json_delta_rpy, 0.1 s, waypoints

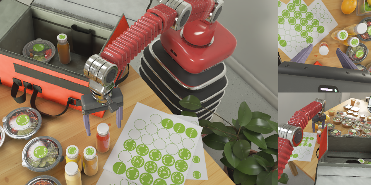R 288 -731 175, 12 -3 -99, -28 -96 0, 99. Camera 774 -1042 1154, -44 41 -79, 58 81 10

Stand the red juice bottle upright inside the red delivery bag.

{"arm": {"position": {"x": -6.7, "y": 3.4, "z": -45.6}, "rotation": {"roll": 0.0, "pitch": 0.4, "yaw": 0.0}}}
